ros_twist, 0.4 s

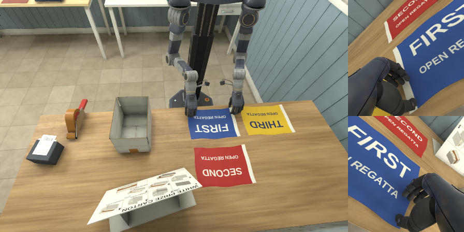R 473 -125 831, 0 0 -100, 100 3 0, 37, tips 15 21 124, 21 73 125, 4 73 125, -12 74 122, -28 76 109. L 464 141 832, 0 0 -100, -100 -3 0, 38, tips 15 -20 125, 21 -73 126, 4 -73 126, -13 -74 121, -28 -75 109. Base. Camera 1090 -307 1745, -54 6 -84, 5 100 3

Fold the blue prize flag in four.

right_twist: {linear: {x: 0.000, y: 0.004, z: -0.034}, angular: {x: 0.00, y: 0.00, z: 0.00}}
right_gripper: {position: 0.038}
right_thumb: {thumb_x: 0.000, thumb_y: 0.000, thumb_z: 0.000}
right_index: {index_x: 0.000, index_y: 0.000, index_z: 0.000}
right_middle: {middle_x: 0.000, middle_y: 0.000, middle_z: 0.000}
right_ring: {ring_x: 0.000, ring_y: 0.000, ring_z: 0.000}
right_little: {little_x: 0.000, little_y: 0.000, little_z: 0.000}
left_twist: {linear: {x: 0.000, y: 0.003, z: -0.035}, angular: {x: 0.00, y: 0.00, z: 0.00}}
left_gripper: {position: 0.037}
left_thumb: {thumb_x: 0.000, thumb_y: 0.000, thumb_z: 0.000}
left_index: {index_x: 0.000, index_y: 0.000, index_z: 0.000}
left_middle: {middle_x: 0.000, middle_y: 0.000, middle_z: 0.000}
left_ring: {ring_x: 0.000, ring_y: 0.000, ring_z: 0.000}
left_little: {little_x: 0.000, little_y: 0.000, little_z: 0.000}
cmd_vel: {linear: {x: 0.000, y: 0.000}, angular: {z: 0.000}}
